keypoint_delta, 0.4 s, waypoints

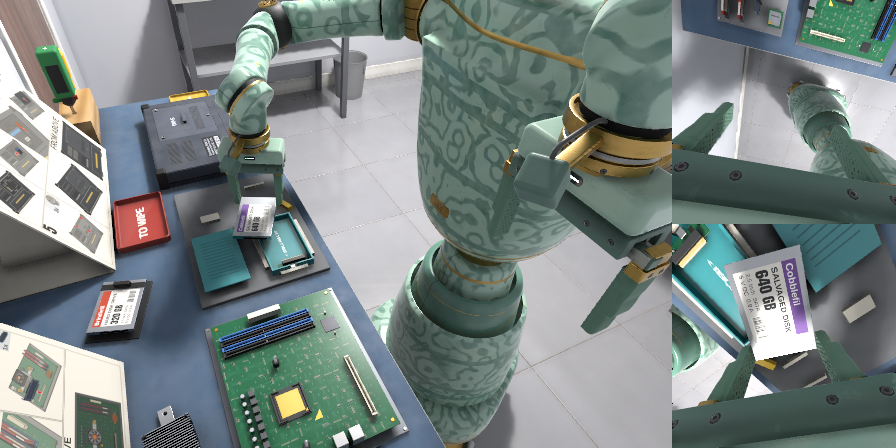R -141 523 638, -1 100 1, -100 -1 1, 69. L 193 284 255, 0 100 0, -40 0 92, 110. Base. Camera 588, 1 68 73, 100 -2 0

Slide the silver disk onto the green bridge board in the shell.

R517504474484500532516501468 L500500500 B500500500
